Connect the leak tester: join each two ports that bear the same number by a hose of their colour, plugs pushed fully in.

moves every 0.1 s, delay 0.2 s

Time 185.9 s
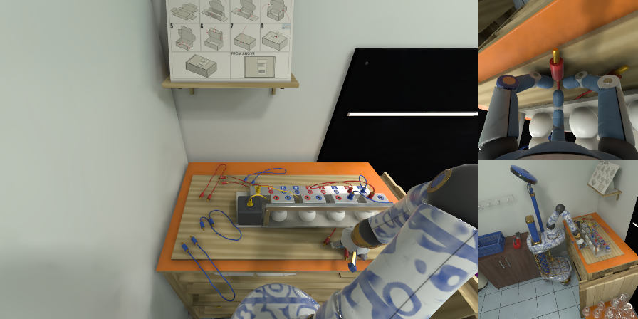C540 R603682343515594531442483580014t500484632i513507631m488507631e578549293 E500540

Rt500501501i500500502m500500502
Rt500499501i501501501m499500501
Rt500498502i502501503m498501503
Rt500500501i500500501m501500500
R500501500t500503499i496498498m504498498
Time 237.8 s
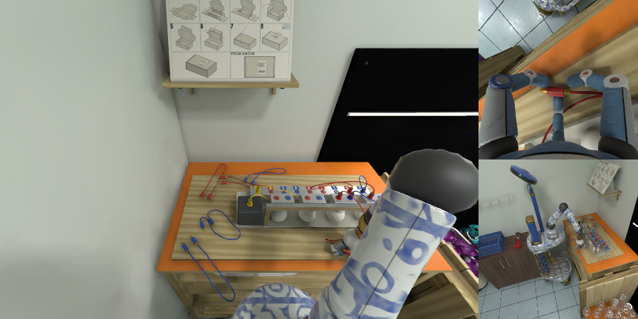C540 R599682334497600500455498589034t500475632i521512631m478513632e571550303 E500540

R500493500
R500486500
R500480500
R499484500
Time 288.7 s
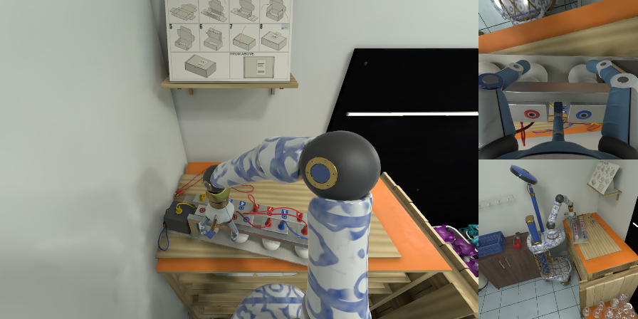C540 R485656343500600500425500566091t500446647i546527647m455526646e534543303 E500540

R500507499t500506500i497498500m503498500
R500502499t500502500i492495499m509495499
Rt500517497i474485493m526485493
Rt500504499i498499498m502499498
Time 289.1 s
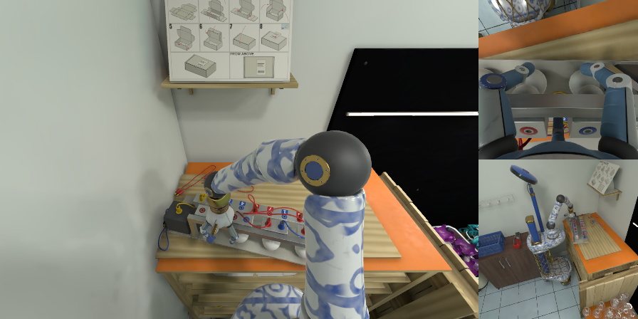C540 R484660343500600500425500567077t500452647i540523647m460523646e533544305 E500540

Rt500505494i501501493m499501493
Rt500504491i501501489m499501489
Rt500510488i495497490m505497490
Rt500510492i494496494m506496494
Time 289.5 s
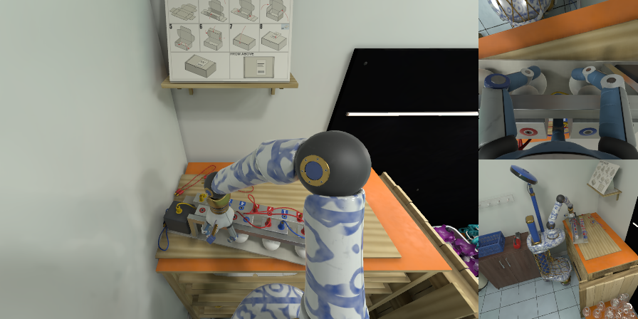C540 R484660343499600500425500567057t500461642i530517641m470517640e533544305 E500540

Ri498499498m502499498
Rt500503499i498499500m502499500
Rt500503501i493496497m506497497
Rt500507499i482490489m518490489
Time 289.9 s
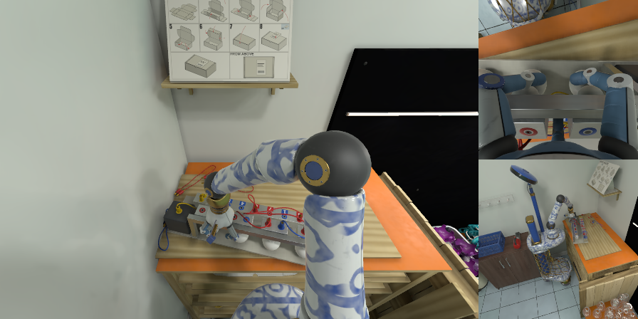C540 R484660343499600500425500567040t500472633i524514633m476514632e533544305 E500540

Rt500498500i500501500m500500501
Rt500503498i500500502m500500502
Rt500513493i492495497m508496497
Rt500504500i499499502m502499502
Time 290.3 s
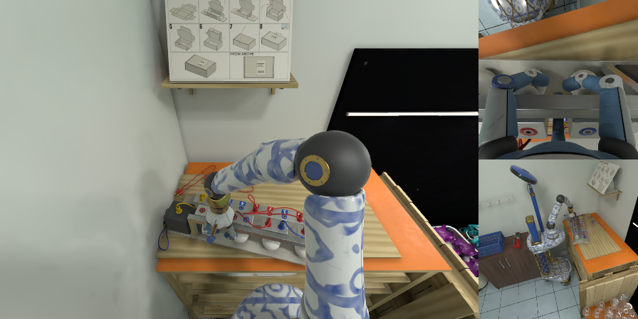C540 R484660343499600500425500567026t500475633i516509629m484509629e533544305 E500540

Rt500503502i499499503m501499503
Rt500501503i500500504m500500504
Rm502498502
Rt500504500i496498500m504498500
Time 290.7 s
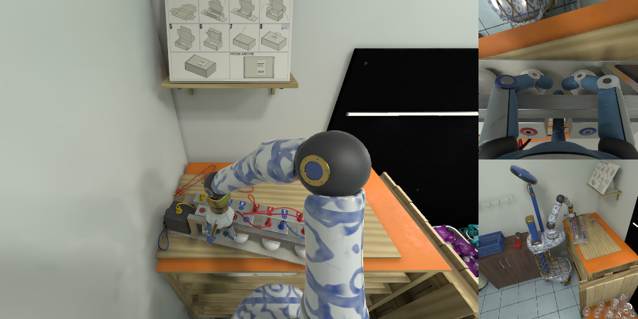C540 R484660343499600500425500567017t500482632i514508632m486508632e533544305 E500540

Rt500504500i496498500m504498500
Rt500504500i496498500m504498500
Rt500504500i496498500m504497500
Rt500504500i496498500m504497500
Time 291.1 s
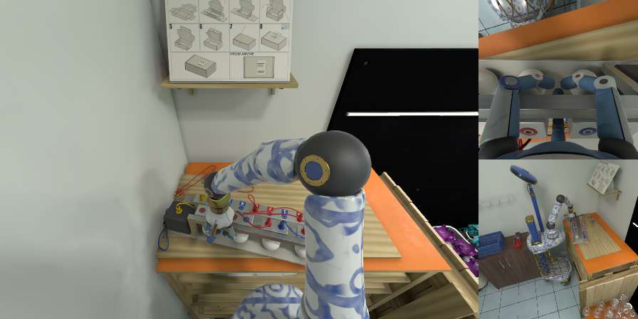C540 R484660343499600500425500567008t500487632i510506632m490506633e533544305 E500540

Rt500504501i496497500m504497500
Rt500504501i496498500m504498500
Rt500505500
Rt500503498i496498497m505498497
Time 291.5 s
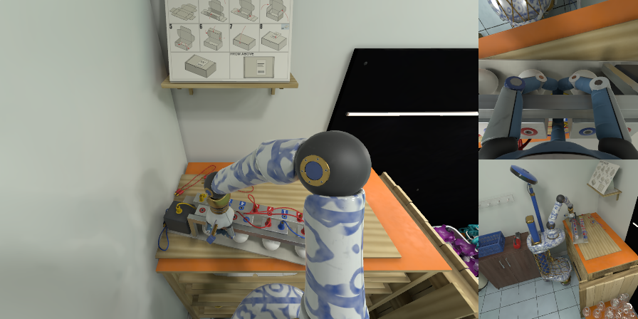C540 R484660343499600500425500567000t500492634i507504634m493504635e533544305 E500540

Rt500503497i494497496m506497496
Rt500503497i494496496
hold
hold
Rm506497496
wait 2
R500498500i495497496m505497496
R500496500i496497496
R500496500
R500496500
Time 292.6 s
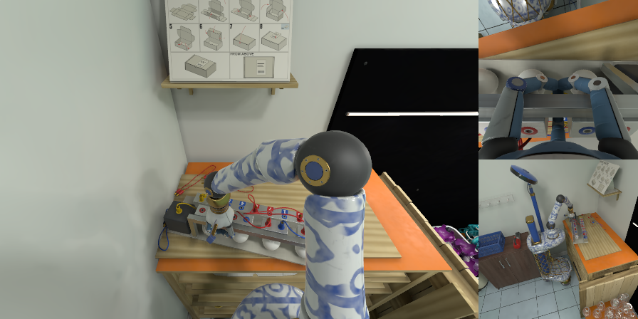C540 R484659343499600500425500567000t500492633i506503634m494503634e533544304 E500540

R500496500i496497497
R501496500
R501496500t500503498
R500496500
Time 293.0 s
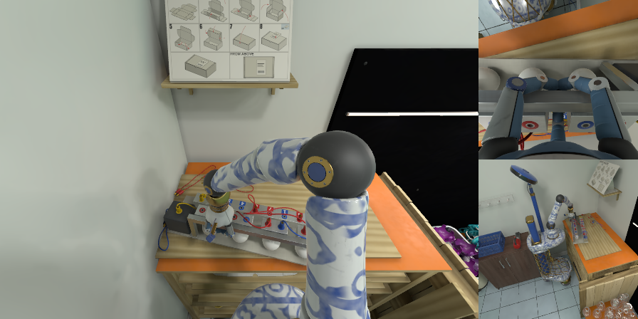C540 R484658343499600500426500567000t500492633i506503634m494503634e534543303 E500540

Rt500507495i491494492m510495492
Rt500515487i480488480m520488479
Rt500523479i472484466m528484465
Rt500524477i471483462m529484461
Ri471484463m529484463
Rt500523478
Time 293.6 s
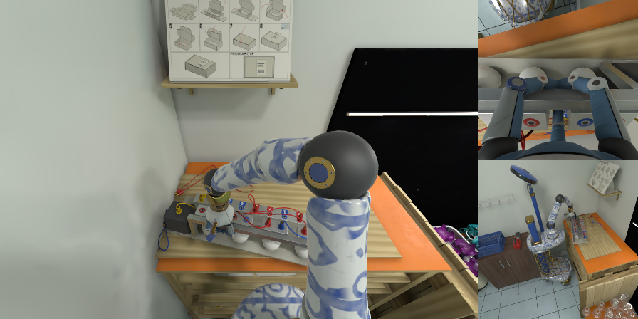C540 R484657343499600500426500567000t500494632i505502633m495502633e534543303 E500540

Rt500524476i470483461m530483460
Rt500525475i469483459m531483458
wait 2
R500496501
R500494501
R500493501i469483458
R500491501
R500489501
R501488502t500524476i470484460m530484460
R501488502t500523479i472485465m528485465
Rt500522480i473485467m527485467
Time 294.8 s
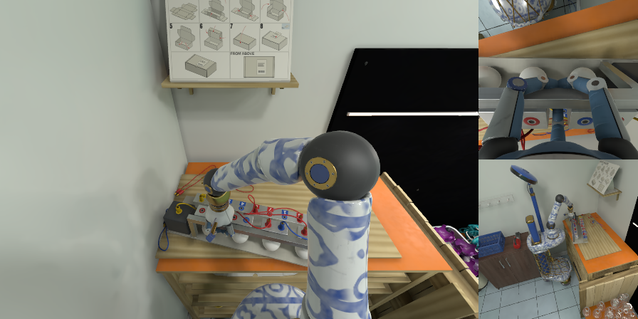C540 R484657342499600499426500567000t500494633i505502633m495502634e534542302 E500540

Rt500521481i474486469m526486469
Rt500519483i476487473m524487472
Ri475486472m525486472
Rt500520482i475486471m525486471
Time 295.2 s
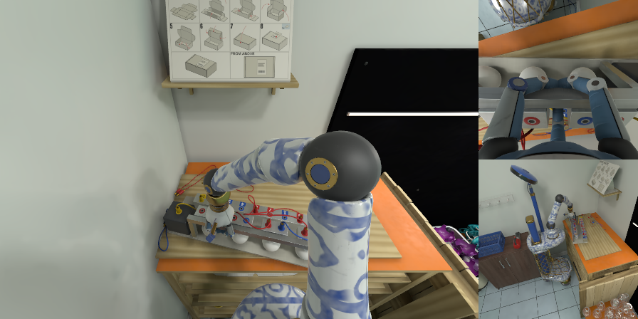C540 R484656342499600500426500567000t500494633i505502634m495502634e534542302 E500540

hold
Rt500520483i476487473m524487472
hold
hold
Rt500519483m524487473
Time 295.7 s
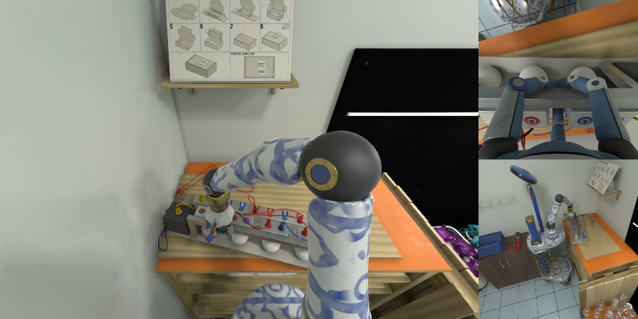C540 R484656342499600500426500567000t500493633i505502634m495502634e534542302 E500540

hold
Rt500520483i475487472m525487472
Rt500520482m525486471
Rt500520483m524487472
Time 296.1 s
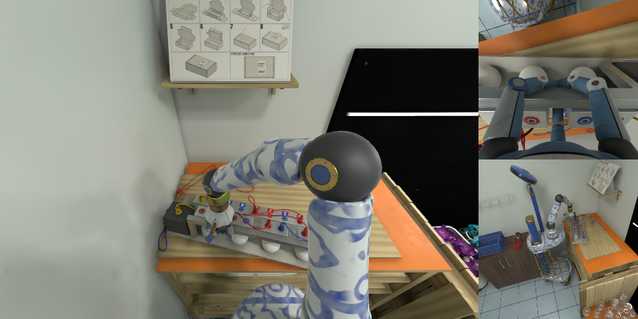C540 R484656341499600500426500567000t500493633i505502634m495502634e534542302 E500540

hold
hold
hold
hold
